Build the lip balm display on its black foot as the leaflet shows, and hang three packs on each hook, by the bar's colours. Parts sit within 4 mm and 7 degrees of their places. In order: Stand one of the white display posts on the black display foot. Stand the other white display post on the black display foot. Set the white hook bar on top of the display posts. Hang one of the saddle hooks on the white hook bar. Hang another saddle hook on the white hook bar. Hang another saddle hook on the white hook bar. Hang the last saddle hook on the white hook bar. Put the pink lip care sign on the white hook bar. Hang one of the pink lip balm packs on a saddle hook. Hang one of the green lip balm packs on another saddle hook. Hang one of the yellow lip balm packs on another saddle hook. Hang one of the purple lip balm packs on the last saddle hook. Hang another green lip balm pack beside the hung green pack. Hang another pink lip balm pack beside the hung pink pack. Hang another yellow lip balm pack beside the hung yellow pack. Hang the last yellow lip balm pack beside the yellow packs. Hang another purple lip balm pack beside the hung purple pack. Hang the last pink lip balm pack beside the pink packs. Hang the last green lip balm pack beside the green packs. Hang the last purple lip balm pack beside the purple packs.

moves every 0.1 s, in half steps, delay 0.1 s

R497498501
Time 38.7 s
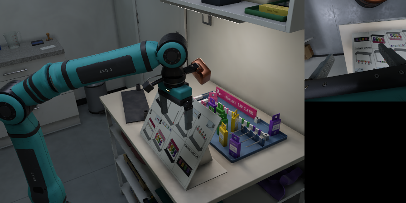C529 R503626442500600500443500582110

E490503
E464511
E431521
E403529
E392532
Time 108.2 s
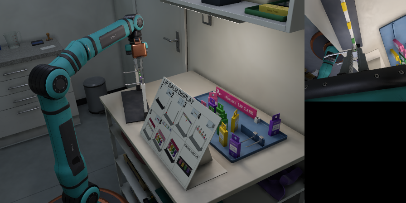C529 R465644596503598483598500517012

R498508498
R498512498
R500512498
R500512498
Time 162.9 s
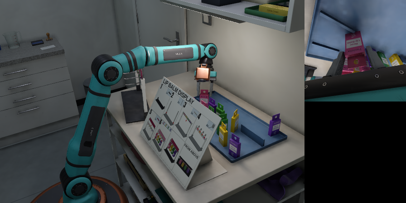C529 R548684584488591459596500472053

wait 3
R498498501
hold
hold
R498482501
R494464500
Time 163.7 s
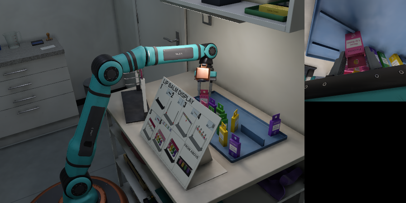C529 R548684584488591459596500472045

R477442500502490499500
R456430498504480499500
R435416500505468496500
R419404499507460496500
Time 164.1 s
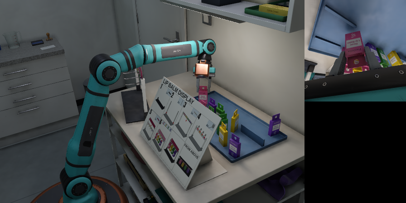C529 R546677584490591459597500476045

R410400499507454496500
R407398500508452497500
R406400500508450495500
R408400501508450496500
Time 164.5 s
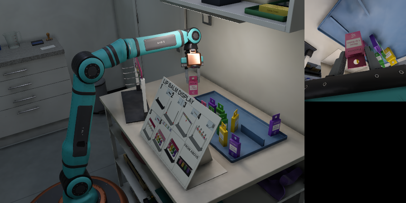C529 R532661584501593462600499501045

R406402502508450497500
R407402502509452497500
R407404503509452496500
R407402503509450497500
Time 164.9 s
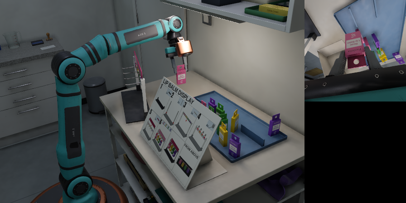C529 R517645584514594469595496529045

R407402503508450495500
R405404504509450495500
R404408507507450495500
R400416513505450496500
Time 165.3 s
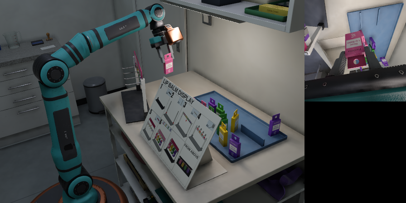C529 R501629585524595479583492555045

R398426520504450495500
R395436526503450494500
R392450534503450492500
R389460542501450492500
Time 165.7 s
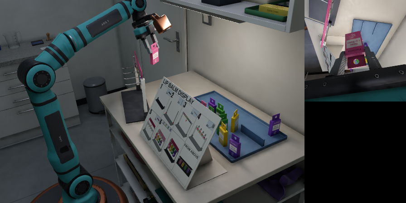C529 R485616588531594489563488577045

R388474549499452488500
R389488556497452488500
R389504564496452487500
R388514570495452487500
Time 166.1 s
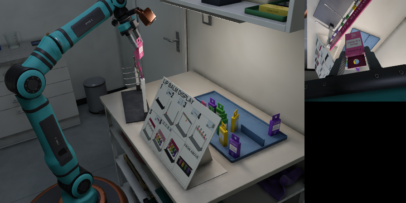C529 R466611596539592498538486592045

R388526577494452487500
R388532579493452487500
R388540582492452487500
R390548583491456489500
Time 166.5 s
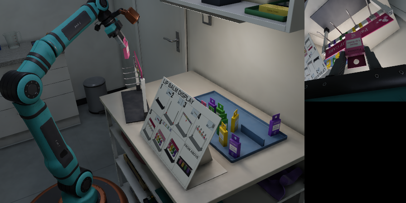C529 R448614608546589506510488599045

R396560579490462494500
R411574572490470500500
R442594555489482507500
R472608538488494510500
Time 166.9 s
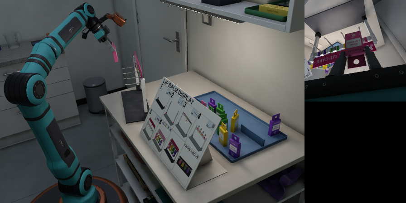C529 R431623622548587512486494599045

R500614522490500510500
R514614515494502509500
R523608510497502506500
R525600506
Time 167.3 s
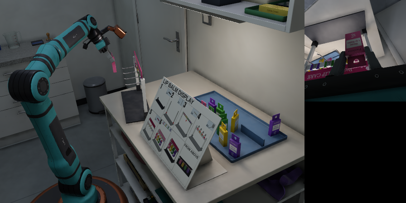C529 R428642627543590508483499599045

R524586504
R520568501500500502500
R512542500
hold
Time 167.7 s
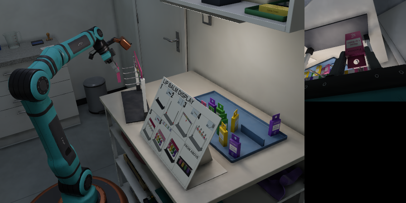C529 R432658628542590507484500599045

hold
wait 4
R501498496
hold
hold
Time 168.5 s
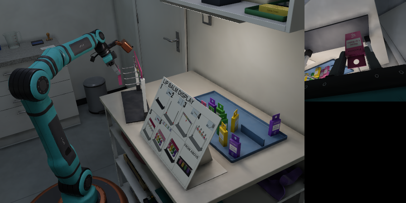C529 R433660629541591507484500599045

hold
hold
R514496498
R532496501
R554500505
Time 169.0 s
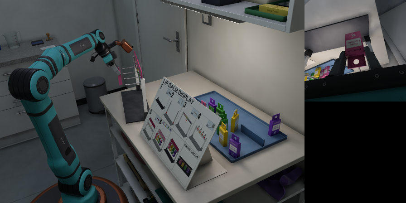C529 R434660628541591507484500599045

R565504509
R571502510
R573498510500500498500
R567498509
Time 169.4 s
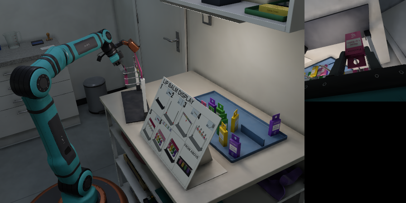C529 R444661630541591507484500599045

R558502508
R536502504
hold
hold
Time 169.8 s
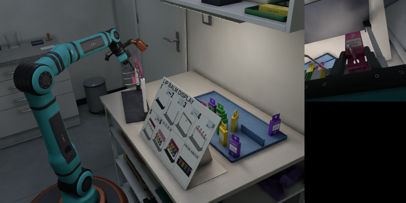C529 R454662631542591507484500599045

hold
R498498498500500500508
hold
hold
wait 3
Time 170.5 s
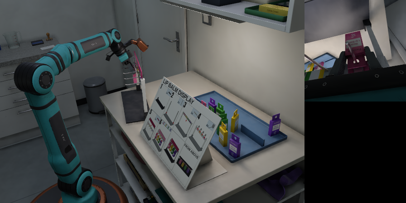C529 R454662632542591507484500599045

hold
hold
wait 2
R481496495
R461494492
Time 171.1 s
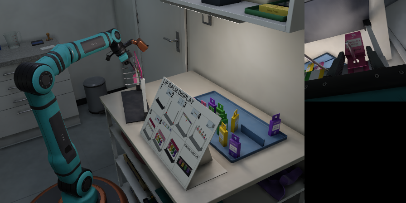C529 R454662632542591507484500599053

R448480485
R448462481
R460428475
R470396471
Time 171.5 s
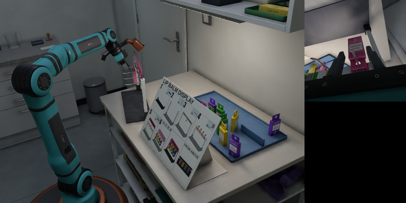C529 R448659630542591507484500599053

R486376461500504500500
R502372450500508502500
R529388432501520504500
R555410415501530504500
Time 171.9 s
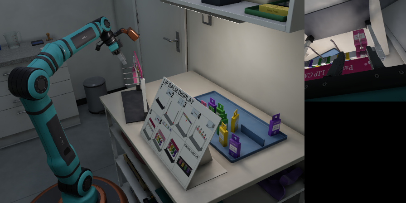C529 R444641624542591506485500599053

R577438401501540506500
R588460394500544506500
R594480394500548506500
R599494395500548506500
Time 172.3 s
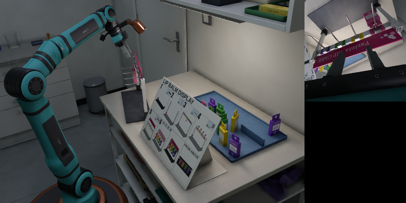C529 R455629609539592499505499600053

R600506396500548504500
R604512397499546504500
R604518400499546502500
R607524403499544503500
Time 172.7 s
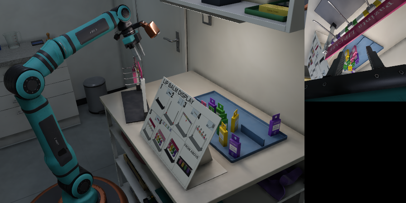C529 R472629592534594490532498595053

R607530407498542501500
R608536407497540499500
R608540411495538498500
R609544414496536498500
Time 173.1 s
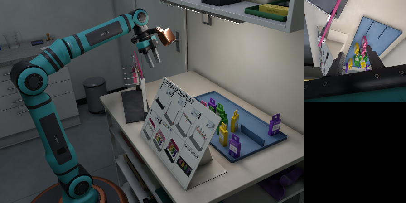C529 R490633577529594482554499584053

R608548417495534496500
R608552418495534497500
R607554418495534497500
R608556419494532497500
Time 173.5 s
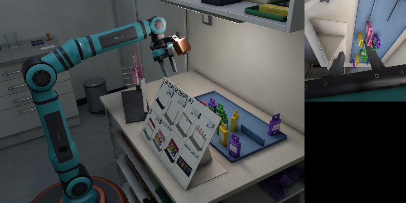C529 R508641563525593475570500571053

R609554421496532496500
R608554421495532496500
R608554421495534496500
R605554422495532497500
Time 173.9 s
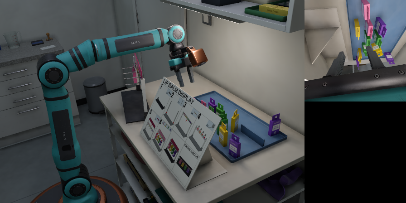C529 R526650550521593468582501557053

R602554422495532497500
R599552425496530495500
R594552428496528496500
R584554434495526496500
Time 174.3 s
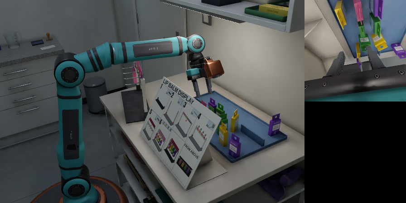C529 R544659537516592463591501540053

R567550445496520499500
R549544458496514499500
R527526475498508499500
hold
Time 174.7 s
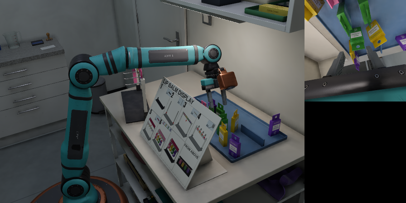C529 R556668527511591460596500528053

hold
hold
hold
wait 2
R497498503
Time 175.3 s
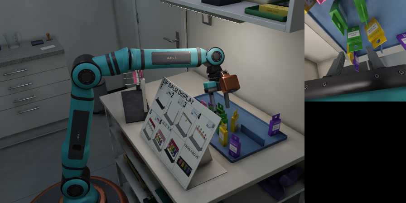C529 R558670525511591459596500527053

hold
hold
R496496501
hold
hold
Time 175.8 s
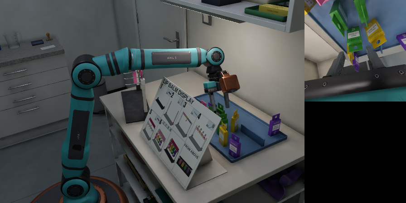C529 R558670526511591459596500527053

R499514496
R500532492
R502550486
R503558482
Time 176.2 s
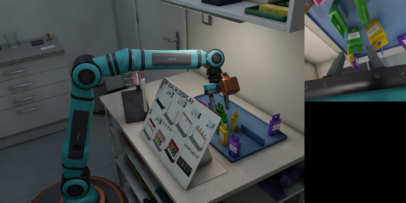C529 R558673525511591459596500527053

R503556482
R502546484
R501528490
R498512493
